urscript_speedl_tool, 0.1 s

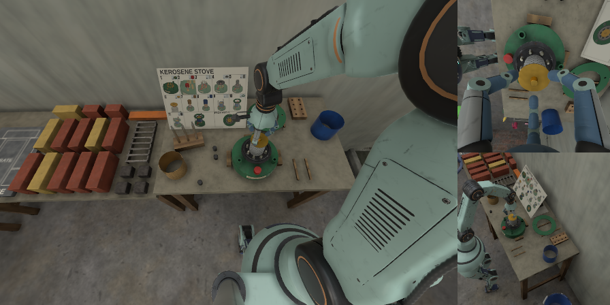R 113 521 350, 2 100 0, 36 0 93, 55, tips 0 -37 147, 31 18 147, -30 17 147. Base. Head 0 62. Camera 747, 0 89 46, 100 0 0

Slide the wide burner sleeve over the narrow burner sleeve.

speedl(in_tool([0.189, -0.105, -0.014, 0.00, 0.00, 0.00]), a=5)
rq_move(45)
set_thumb([0.000, -0.082, 0.002])
set_index([0.068, 0.038, 0.002])
set_middle([-0.071, 0.043, 0.002])
set_base([0.000, 0.000, 0.00])
set_head([0.00, 0.00])
